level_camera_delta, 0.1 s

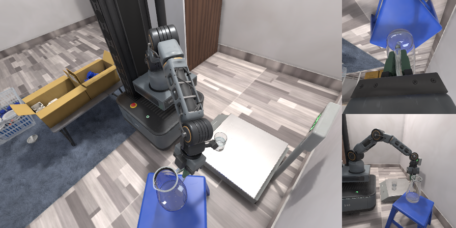R -15 580 245, -24 95 -20, 62 -1 -78, 13. Camera 1044, -8 74 66, 99 11 0

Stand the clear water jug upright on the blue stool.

R496514496499500501487
